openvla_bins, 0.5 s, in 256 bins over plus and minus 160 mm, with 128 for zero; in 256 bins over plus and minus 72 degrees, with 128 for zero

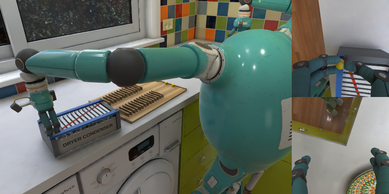R 526 -299 1290, 2 89 45, -90 -18 40, 126, tips 0 -75 146, 12 74 147, -12 74 147. L -305 113 737, 9 92 39, -63 -25 74, 6, tips 0 14 129, 12 -8 130, -12 -10 131. Base. Camera 525, -3 -89 -45

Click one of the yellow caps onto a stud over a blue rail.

128 128 128 128 128 128 255 128 128 128 128 128 128 128 128 128 128 133 130 128 128 128 0 128 128 128 128 128 128 128 128 128 128 128 128
